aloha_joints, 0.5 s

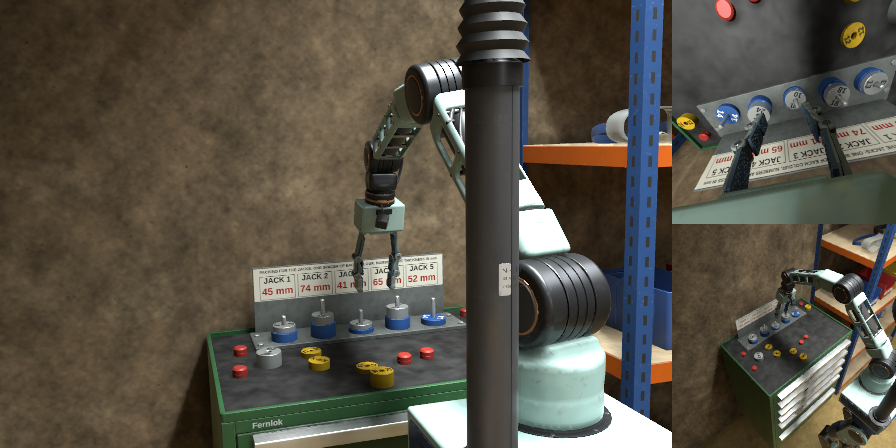R joints -12 36 -15 79 11 55 -6, 656 33 131, 21 1 -98, -3 100 1, 62. Torso joints 421. Base. Camera -647 432 440, 96 -23 -13, -24 -97 -3
[-0.217, 0.620, -0.256, 1.372, 0.192, 0.960, -0.104, 0.45, 0.421, 0.000, 0.000, 0.000]

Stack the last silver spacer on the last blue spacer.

[-0.406, 0.563, -0.211, 1.528, 0.137, 0.857, -0.005, 0.45, 0.421, 0.000, 0.000, 0.000]
